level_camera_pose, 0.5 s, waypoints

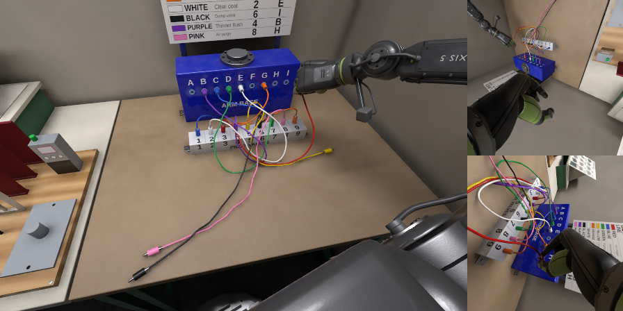R 198 338 542, 4 70 71, -100 2 4, 0, tips 15 35 124, 17 57 126, 7 45 62, -10 42 56, -22 42 51. L -417 22 400, -37 59 72, -84 -54 2, 14, tips 15 -26 124, 15 -68 126, 6 -43 74, -10 -40 66, -21 -39 60. Base. Head -26 49. Camera 505, 0 75 66, 100 0 0
R549585386504570571400502504000t500500500i500500500m500500500r500500500l500500500 L396506350463559572416446502014t500500500i500500500m500500500r500500500l500500500 B500500500 E500500

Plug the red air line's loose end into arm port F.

R525585393488569571402501482001t503526488i504473487 Lt501501500 E501500
